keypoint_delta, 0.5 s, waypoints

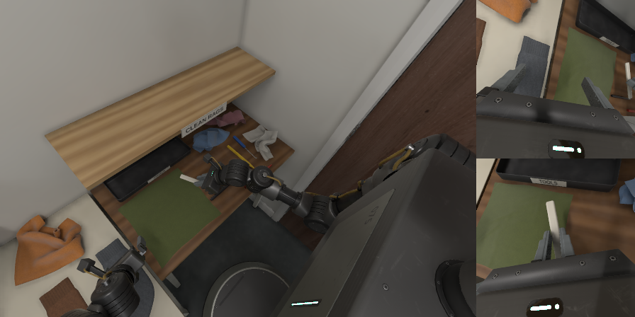R -51 790 422, -63 75 21, 31 -2 95, 17. L -240 749 138, -28 79 55, 66 -26 71, 110. Camera 868, 11 82 56, 99 -13 0

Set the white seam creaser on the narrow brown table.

R445517431516502546523503521 L500500500
